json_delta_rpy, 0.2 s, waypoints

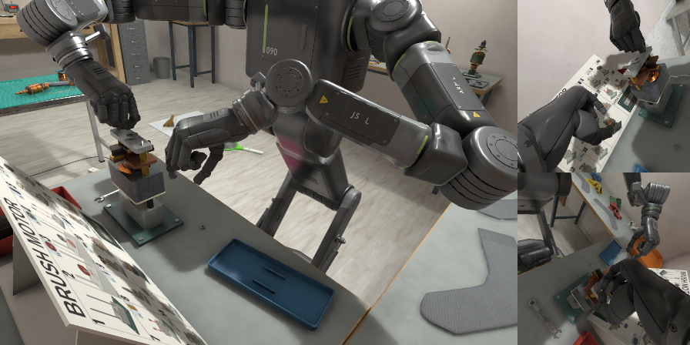R 449 -114 1024, 1 -1 -100, -39 92 -1, 0, tips 18 34 106, 20 54 108, 7 43 64, -10 41 57, -22 41 52. L 438 104 1016, 25 -18 -95, -78 55 -31, 15, tips 15 -26 124, 15 -68 125, 7 -44 74, -10 -40 66, -21 -39 60. Base. Camera 694 490 1303, -64 -56 -52, -69 72 6

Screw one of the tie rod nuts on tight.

{"right": {"position": {"x": 0.5, "y": -2.4, "z": -1.0}, "rotation": {"roll": 0.7, "pitch": 0.1, "yaw": -28.0}, "thumb": {"thumb_x": 0.5, "thumb_y": 7.0, "thumb_z": -3.2}, "index": {"index_x": 0.8, "index_y": -8.7, "index_z": -5.1}, "middle": {"middle_x": 0.0, "middle_y": 1.0, "middle_z": -1.7}, "ring": {"ring_x": -0.1, "ring_y": 0.1, "ring_z": -0.4}, "little": {"little_x": 0.3, "little_y": 0.0, "little_z": 0.0}}, "left": {"position": {"x": 0.1, "y": -0.1, "z": 0.8}, "rotation": {"roll": 0.1, "pitch": -0.1, "yaw": 0.0}, "thumb": {"thumb_x": 0.2, "thumb_y": -0.3, "thumb_z": 0.0}, "index": {"index_x": 0.3, "index_y": 1.1, "index_z": 0.0}, "middle": {"middle_x": -0.1, "middle_y": -0.2, "middle_z": 0.1}, "ring": {"ring_x": -0.1, "ring_y": 0.1, "ring_z": 0.0}, "little": {"little_x": -0.4, "little_y": -0.4, "little_z": -0.8}}, "base": {"forward": 0.1, "left": 0.1, "turn_left": 0.0}}
